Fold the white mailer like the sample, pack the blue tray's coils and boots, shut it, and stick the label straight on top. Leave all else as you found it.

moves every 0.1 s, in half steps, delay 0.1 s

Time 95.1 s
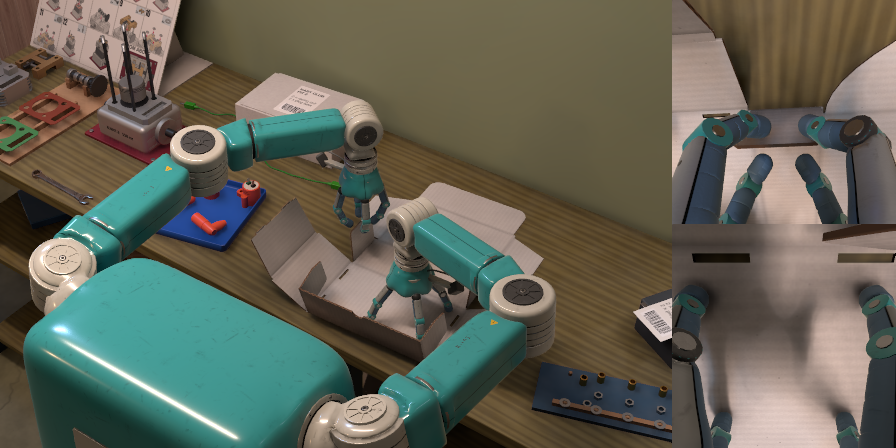C540 R526822568500600500402500478126t500427623i573500623m500573623r427500623e561761505 L505807614500600500483500599028t500521624i520500623m500480623r480500623e437753590

L500508502t500494500i494500500m500506500r506500500
L502508501t500494500i494500500m500506500r506500500
Rt500504501 L502508501t500494500i494500500m500506500r506500500
L502506501t500494500i494500500m500506500r506500500
L500506502t500494499i494500499m500506499r506500499
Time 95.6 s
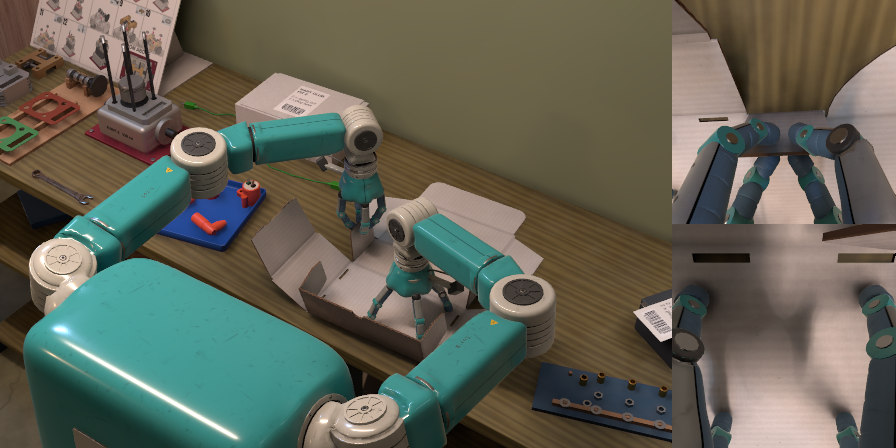C540 R526822568500600500402500478126t500427623i573500623m500573623r427500623e561761505 L505809614500600500483500599012t500513624i513500624m500487624r487500624e437754590

L500506500t500494499i493500499m500506499r506500499
L500506500t500499499i494500499m500501499
Lt500496498i495500497m500506497r506500497
Lt500493496i490500494m500511494r511500494
Lt500490495i486500491m500515492r515500491
Lt500490494r514500491
L500504500t500491495r513500492
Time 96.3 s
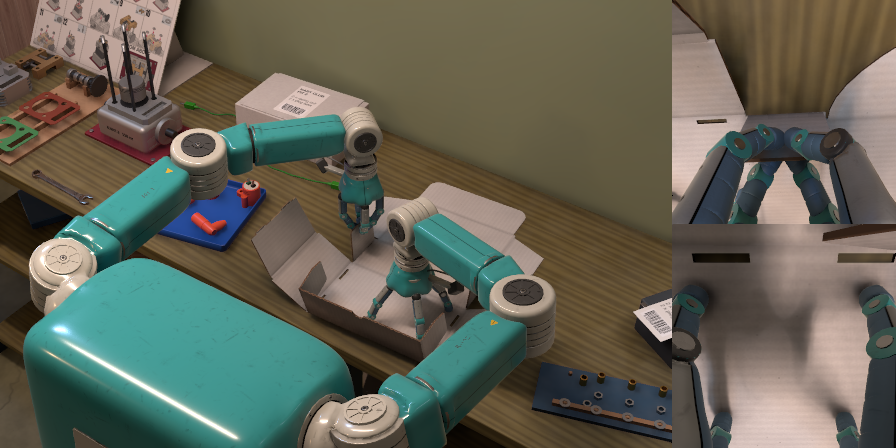C540 R526822568500600500402500478126t500427623i573500623m500573623r427500623e561761505 L505810614500600500483500599004t500509623i508500623m500491623r492500623e437755590

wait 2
R501526498496498501500 L499500496500500500500
R501526498495498503500 L495498489504498499500
R501524498491500504500r504500502 L489492480505498497500
R502520500487500507500 L483490471507498496500
R502518500482500511500m500495502 L479492466509498496500
